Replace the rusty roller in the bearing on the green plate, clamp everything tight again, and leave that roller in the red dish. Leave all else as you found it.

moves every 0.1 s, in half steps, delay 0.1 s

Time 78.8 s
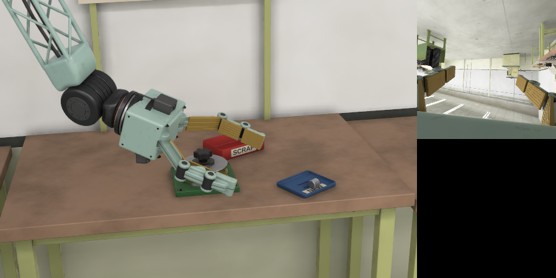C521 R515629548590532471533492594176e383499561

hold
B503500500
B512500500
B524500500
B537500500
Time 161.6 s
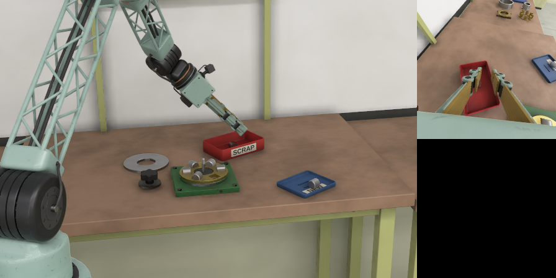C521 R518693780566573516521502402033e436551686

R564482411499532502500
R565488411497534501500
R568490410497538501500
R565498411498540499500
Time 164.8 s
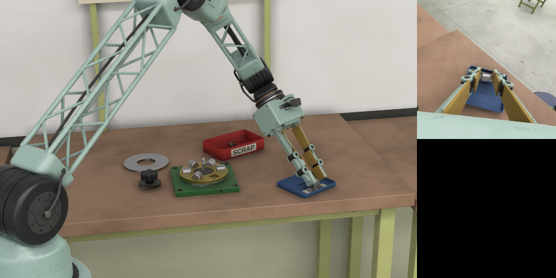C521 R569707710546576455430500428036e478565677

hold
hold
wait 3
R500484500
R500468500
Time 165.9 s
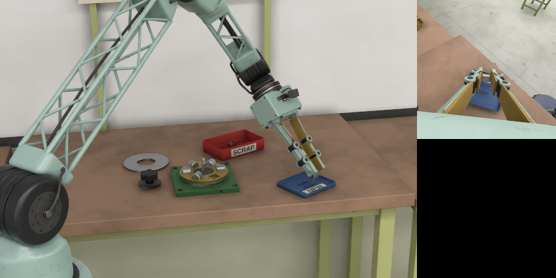C521 R568699710550575457434502425025e474557673

R420444508490452486500
R411456509492446488500
R407470508491442495500
R405478507492440499500
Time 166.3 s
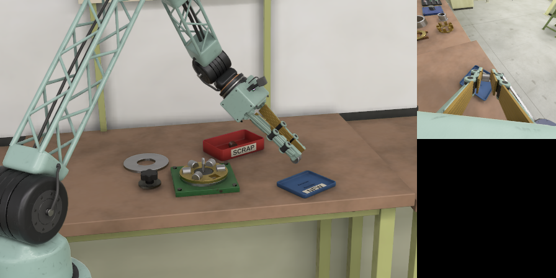C521 R552687712570567475463504407025e456540667

R403486508494440504500
R400494511496440509500
R396500510496440516500
R396506510497442518500
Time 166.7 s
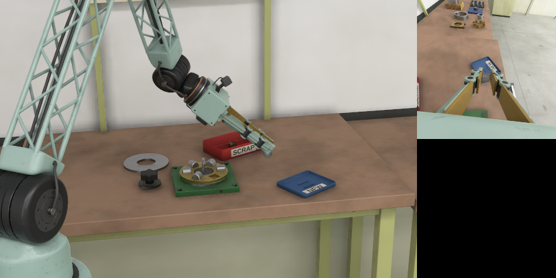C521 R531684714576565505507500400025e442526656

R397514508495446519500
R398522509494450521500
R414530508492460521500
R430534505492470516500
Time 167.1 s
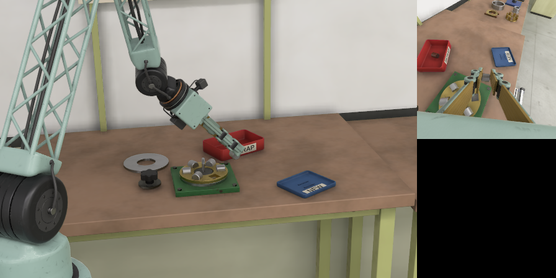C521 R509686716561573530545500411025e436517645

R455530506493480512500
R474524505495486509500
R492514503
hold
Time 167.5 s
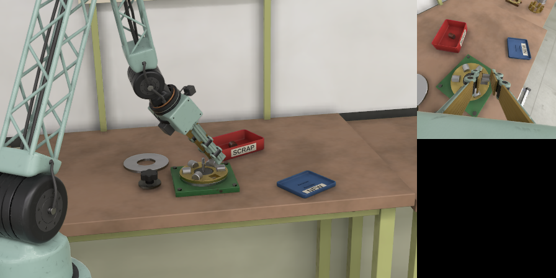C521 R497693716550579535559499419025e436517644

hold
hold
hold
hold
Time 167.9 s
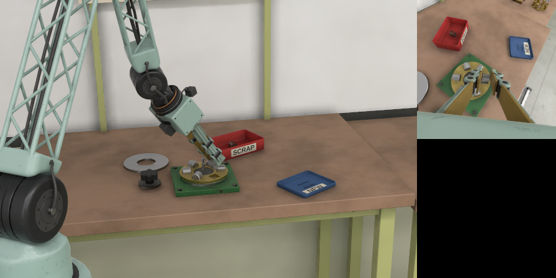C521 R497693716548580536560500420025e436517644

hold
R501498503
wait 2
R500500500
hold
R500512500500498500500
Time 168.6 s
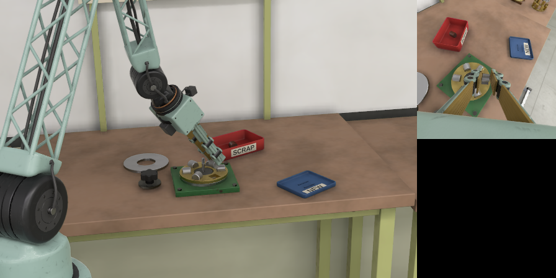C521 R497693717548580536560500420025e436517644

R500532500500494500500
R500542500
R500534500
R499520497
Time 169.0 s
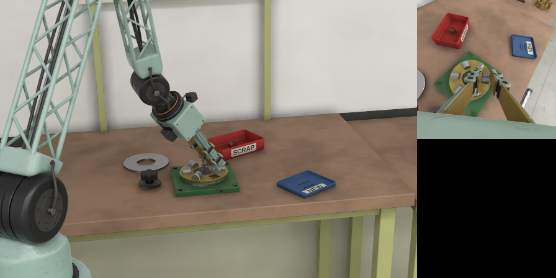C521 R497699717548580537562500421025e439520648

R499514497
R498510499
R500506500
hold
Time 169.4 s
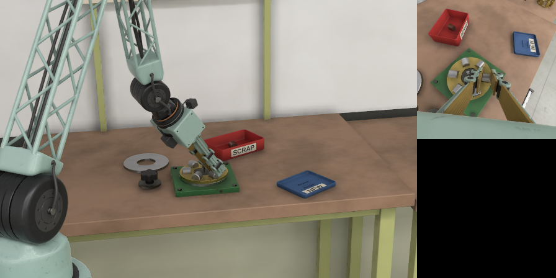C521 R497702717547580537562500421025e441523651

hold
R500502500500498500510
R500502500500498500507
R500502500500500500500
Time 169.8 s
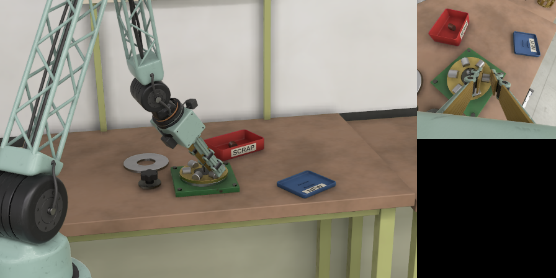C521 R497702717547580537562500422025e441523651

hold
hold
hold
hold
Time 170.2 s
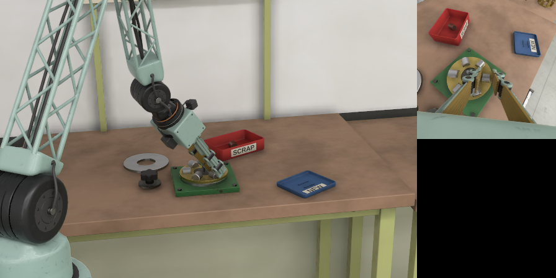C521 R497702717547580537562500422032e441523652

hold
hold
hold
R501500498
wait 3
R498488499
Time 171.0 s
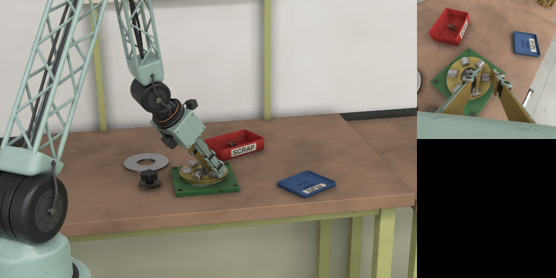C521 R497702717547580537562500422032e441523651

R498474499
R498462499
R499460502
R493458508503498499500
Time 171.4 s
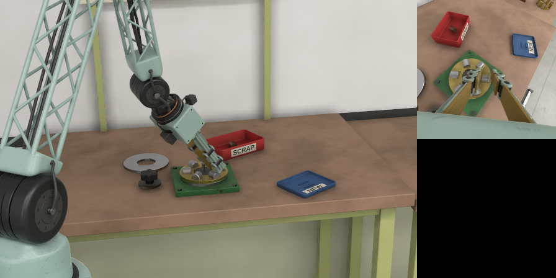C521 R497698716547580537562500422032e439520647

R480454518505492498500
R459458536508484497500
R442466553506480496507
R429480563505474498500
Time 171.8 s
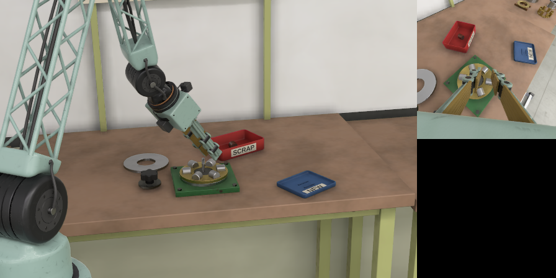C521 R493689720546578542567501425032e434515641

R425490568504472500535
R423498567503470499500
R421504568502468501540
R423512569502468501532
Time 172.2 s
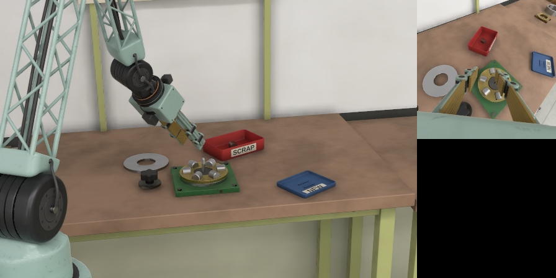C521 R478686734539576552579501439063e427515643

R425518568502468501540
R423524567501468503532
R425528564501470503540
R429536563499472502531
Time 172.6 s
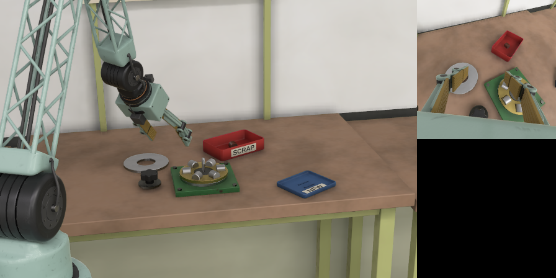C521 R463689746530576558589500455114e424518650

R432546562499474502525
R442550551499478504500
R455550539497484503500
R469542527497488503500
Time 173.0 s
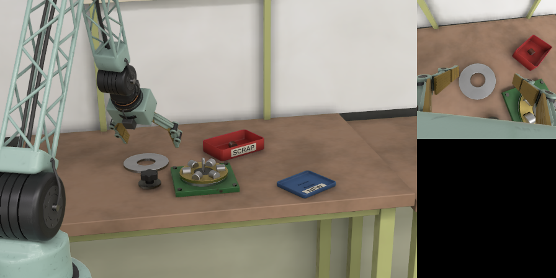C521 R447698760518577561596499473160e422525661

R482532514
R494514504501496503500
hold
hold
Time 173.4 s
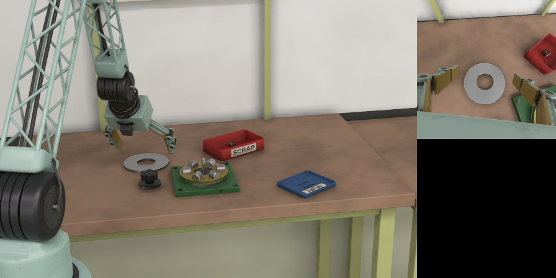C521 R443705764514579560598500478160e421530668

R502500501
hold
hold
R500522500
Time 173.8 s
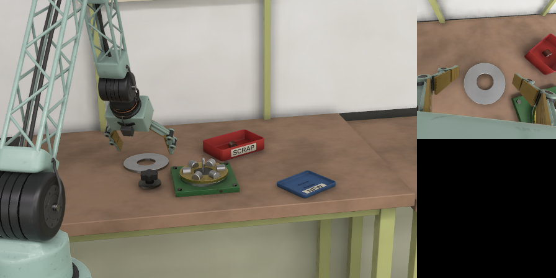C521 R443705764513579560598500479160e422530668

R501542503
R500546504
R500532500
R499516497
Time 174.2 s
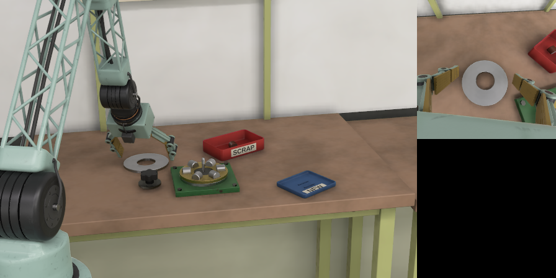C521 R443710765513579560598500479160e423534673

R500510500
hold
hold
R500500500500500500474
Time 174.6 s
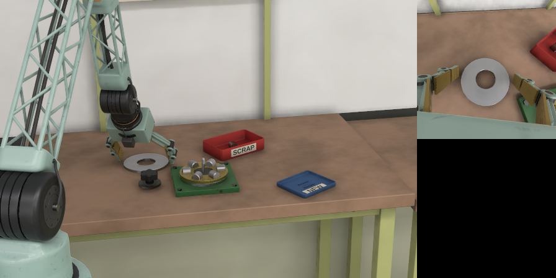C521 R443714765513578561598500479160e424536675

hold
hold
hold
hold
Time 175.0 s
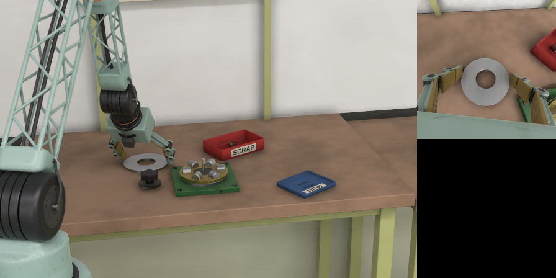C521 R443714764513578561598500479144e424536675

hold
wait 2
R500486500
R502468501
R505450498501500498500
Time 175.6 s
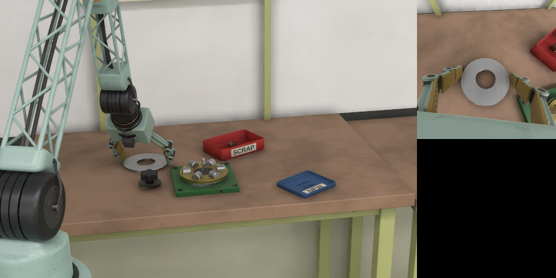C521 R443713764513578561598500479144e424536674

R511436489504502500500
R527430478507504498500
R545428466507508498500
R561440452504510500500
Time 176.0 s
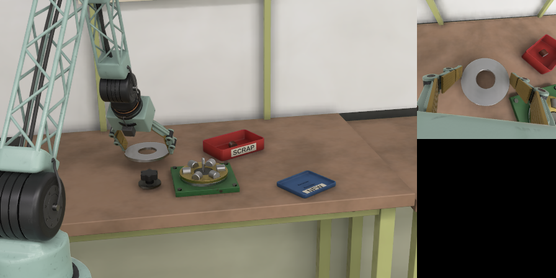C521 R446702762515577562597500477144e423528665

R570454445503512499500
R576466441500514500500
R578476442498516499500
R578484440496516499500
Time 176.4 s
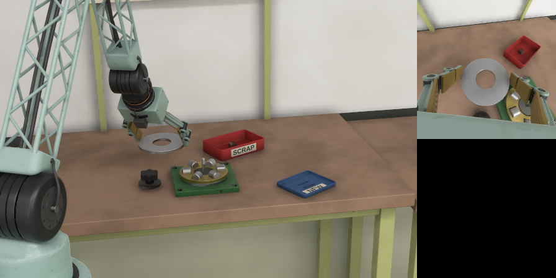C521 R460692752519575563595501470144e428520653

R581490439496516499500
R581498439496516499500
R579506438496516500500
R570512445496516500500
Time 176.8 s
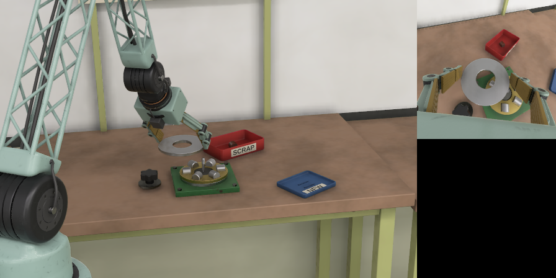C521 R476690739525577559592501460144e435517645

R560516454496514500500
R542516469496510499500
R527516480496506499500
R511508489
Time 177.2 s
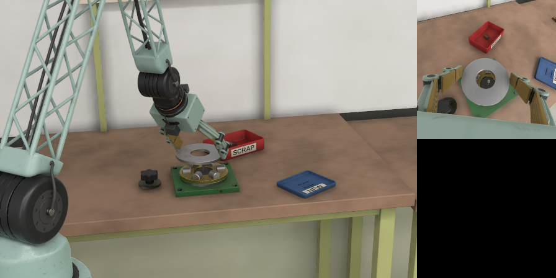C521 R489693729529578556588501453144e442518643

hold
hold
hold
R498512499
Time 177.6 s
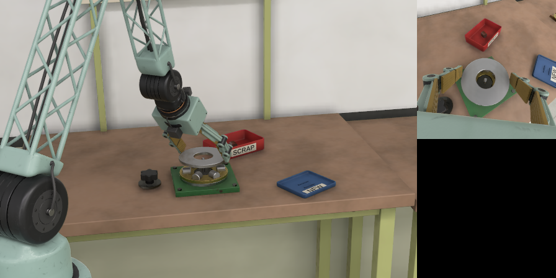C521 R490695728530578554587500451144e443519644

R498524499
R500526500
R499518497
R499506497
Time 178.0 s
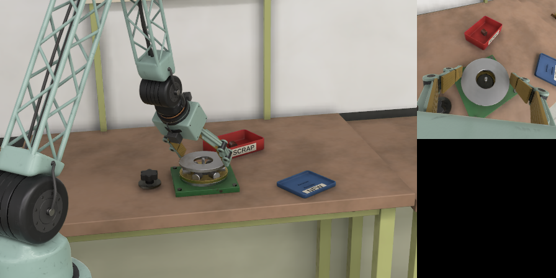C521 R490699728530578554587500451144e445522648

R500506500499500502510
hold
hold
hold
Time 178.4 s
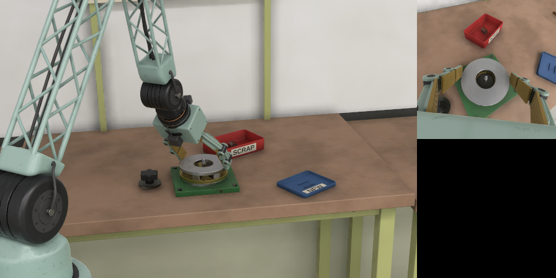C521 R490701728530578554587500451145e446523649

hold
hold
R498486499
R496472499498498499500
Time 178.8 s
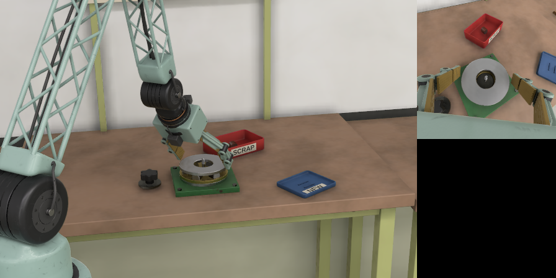C521 R490701728530579554587501451154e446523649

R480470497491488495500
R463482495482474491500
R449492494473460488500
R443494491467452485486
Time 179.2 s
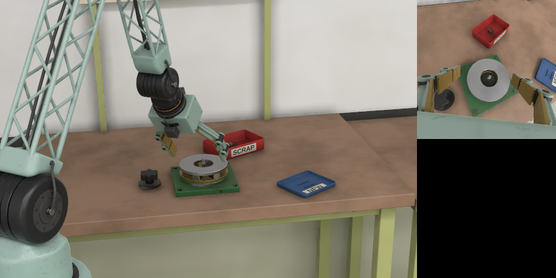C521 R485696727527582551593492463154e441518644

R443496491464446487500
R445498492464444488469
R450498492465444491500
R449500494466444494461
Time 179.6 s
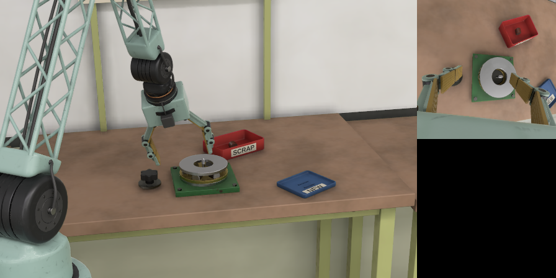C521 R474695725518591538597478506138e435515641

R446504497468442494500
R446502495469440497472
R447502493468440499500
R447504493467440503478
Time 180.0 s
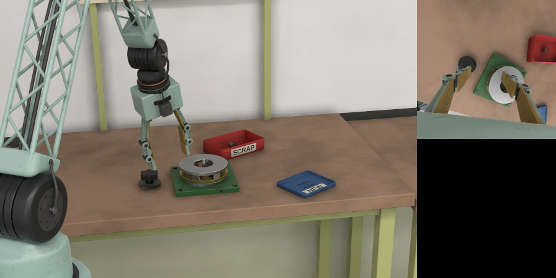C521 R463695724509597522584480551090e431515643

R448506491471444504500
R447506493474448505500
R456506492481460506500
R469506497487474506500
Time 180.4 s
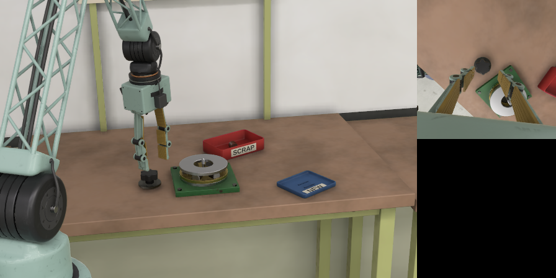C521 R452696722503600505557495582075e427518649

R486504497492488505500
hold
hold
R500502500502500501500
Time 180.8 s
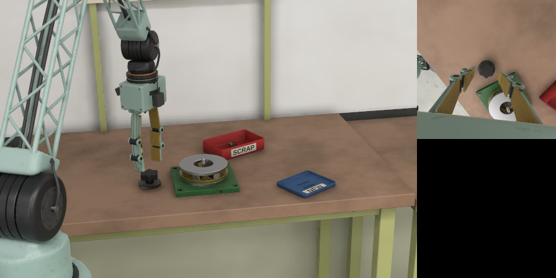C521 R449696722500600499550500586075e427520652

hold
R500500500
R500500500
R500514500
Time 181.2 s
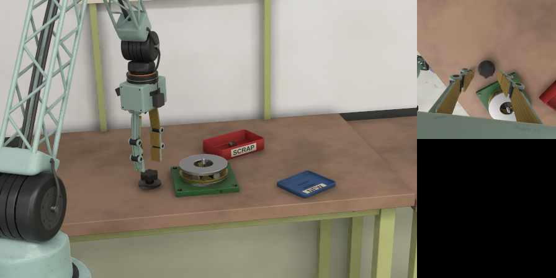C521 R449696722500600500550500587075e427519652

R502532501
R502544501
R500544500
R498530499
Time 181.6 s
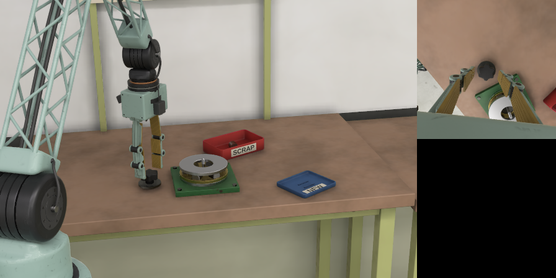C521 R449703722500600500550500587075e428522656

R501516498
R501506498
hold
hold
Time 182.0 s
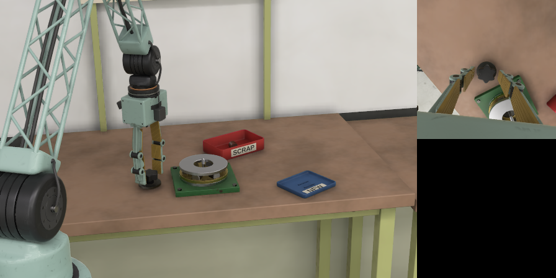C521 R449707722500600500550500587075e429524658

R500498500500500500468
hold
hold
hold
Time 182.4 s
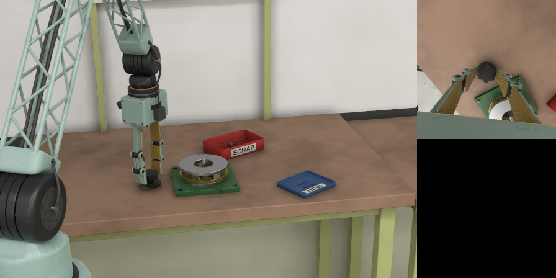C521 R449706722500600500550500587061e429524658

hold
hold
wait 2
R500486500
R500468500
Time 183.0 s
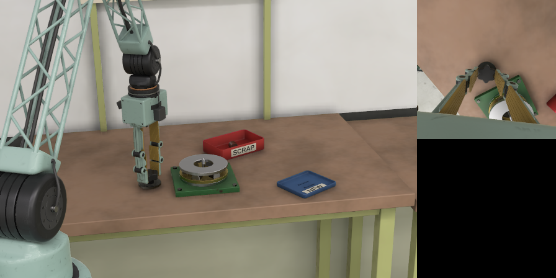C521 R449706722500600500550500587053e429524658

R504450500503492499500
R514442503505482498500
R532436506505468498500
R551434506503454497500
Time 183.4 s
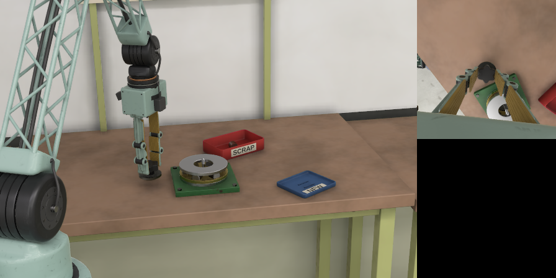C521 R450698722501600502545497589053e427519651

R565448509501444496500
R571462510500438496500
R572476512498436495500
R571482510497436497500
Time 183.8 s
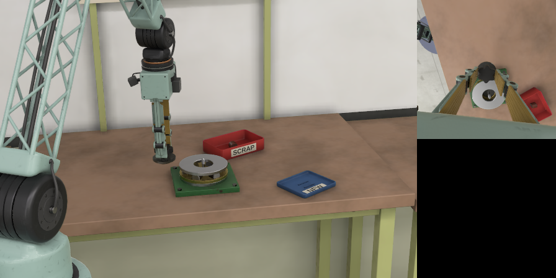C521 R461687723501600504513495599053e431516644

R573490510497436497500
R575496511497438497500
R571502510496444499500
R566506508496454499500
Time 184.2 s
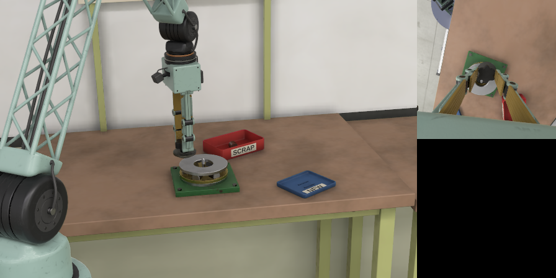C521 R478684726500600502461498592053e439519646

R549510506499468497500
R535510505499480497500
hold
R504502501501498498500
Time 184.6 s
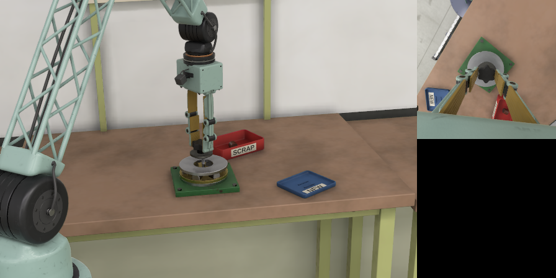C521 R489685727499600500439500579053e446523649

hold
hold
R500500500
R500504500
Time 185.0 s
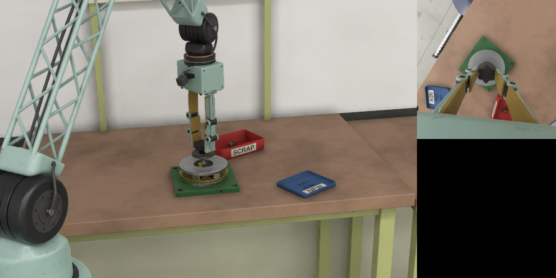C521 R489686727500600500438500578053e446523649

R500508500
R500510500
R500510500
R500510500
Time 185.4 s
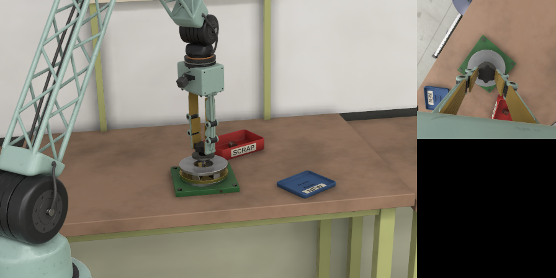C521 R490687727500600500438500578053e447524650

R500512500
R500510500
R500510500
R500506500
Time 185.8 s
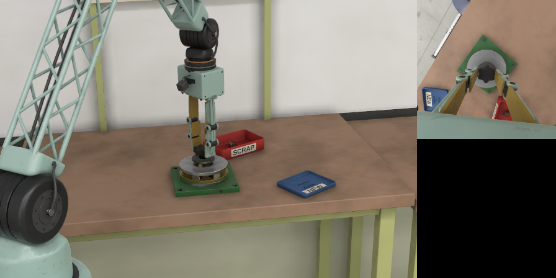C521 R490690727500600500438500578053e447525652

R500504500
R500502500
hold
hold
